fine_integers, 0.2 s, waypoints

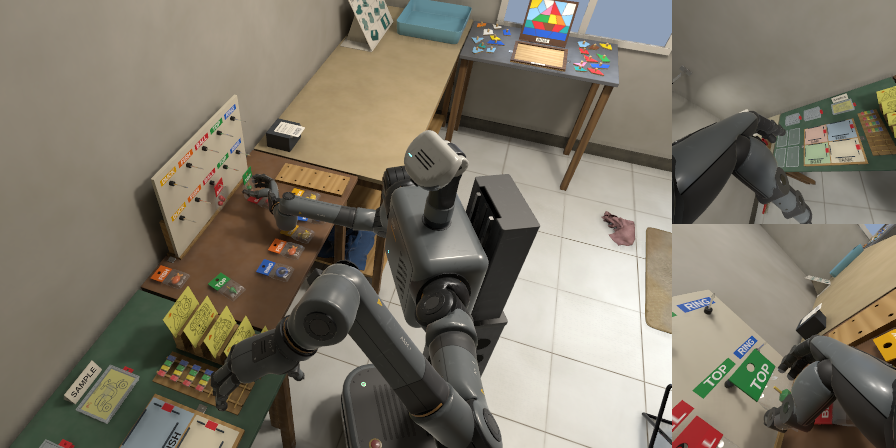R 502 -646 875, 86 -50 -8, -50 -87 4, 54, tips 17 7 123, 26 77 125, 6 77 124, -15 76 121. L 466 386 1355, 0 0 -100, -100 0 0, 96, tips 17 13 122, 29 -106 123, 6 -107 125, -18 -107 121. Base. Camera 414 778 2098, -11 -69 -71, -99 15 1
50175,-64613,87488,20074,-5014,18320,5353,1660,715,12343,2633,7747,12456,560,7689,12433,-1518,7602,12132,46625,38623,135540,-22218,22209,-8,9600,1685,1263,12196,2906,-10597,12349,560,-10689,12459,-1799,-10703,12099,0,0,0

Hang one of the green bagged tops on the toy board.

51592,-65631,87616,20067,-4977,18431,3879,1684,1622,12287,2633,7446,12456,560,7347,12360,-1516,7483,12120,46714,38664,135490,-22222,22209,2,9600,1685,1262,12196,2906,-10597,12349,560,-10689,12459,-1799,-10703,12099,1,0,3
